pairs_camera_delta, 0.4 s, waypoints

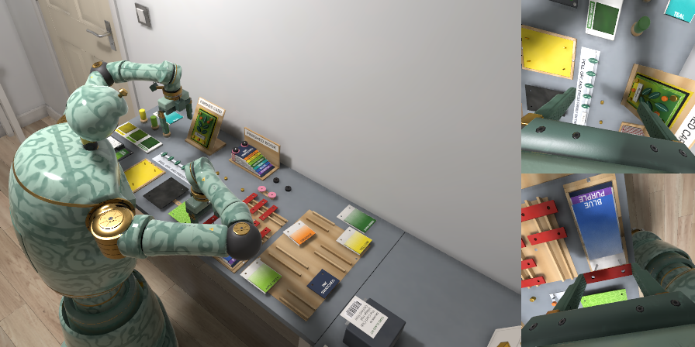R -171 154 1354, 0 75 66, -65 50 -57, 80. L -314 -192 1613, 0 74 68, 65 -51 56, 110. Base. Camera 1096, 0 -74 -67

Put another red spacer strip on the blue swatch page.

R: position x=+0 y=+7 z=+7 rotation rx=+0.0 ry=+0.0 rz=+0.0 grip=-5 | L: position x=+0 y=+0 z=+0 | base forward=+0 left=+0 turn_left=+0.0
